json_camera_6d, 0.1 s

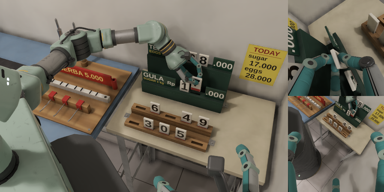R 106 152 426, -6 -10 99, 98 16 7, 142, tips 0 -82 147, 71 41 147, -71 41 147. L 199 -62 1002, 68 69 25, -44 66 -61, 2, tips 0 13 146, 5 -5 145, -5 -5 145. Base. Camera 836, -5 -67 -74
{"right": {"position": [0.106, 0.152, 0.426], "rotation": [0.167, -0.982, -0.087, 0.984, 0.161, 0.074], "gripper": 0.142, "thumb": [0.000, -0.082, 0.147], "index": [0.071, 0.041, 0.147], "middle": [-0.071, 0.041, 0.147]}, "left": {"position": [0.199, -0.062, 1.002], "rotation": [0.588, -0.306, -0.748, -0.437, 0.659, -0.613], "gripper": 0.002, "thumb": [0.000, 0.013, 0.146], "index": [0.005, -0.005, 0.145], "middle": [-0.005, -0.005, 0.145]}, "base": [0.000, 0.000, 0.000]}

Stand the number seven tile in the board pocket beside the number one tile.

{"right": {"position": [0.106, 0.152, 0.426], "rotation": [0.167, -0.982, -0.088, 0.984, 0.161, 0.074], "gripper": 0.142, "thumb": [0.000, -0.082, 0.147], "index": [0.071, 0.041, 0.147], "middle": [-0.071, 0.041, 0.147]}, "left": {"position": [0.199, -0.057, 1.007], "rotation": [0.588, -0.306, -0.748, -0.435, 0.660, -0.612], "gripper": 0.025, "thumb": [0.000, -0.012, 0.130], "index": [-0.021, 0.012, 0.121], "middle": [0.022, 0.013, 0.120]}, "base": [0.000, 0.000, 0.000]}
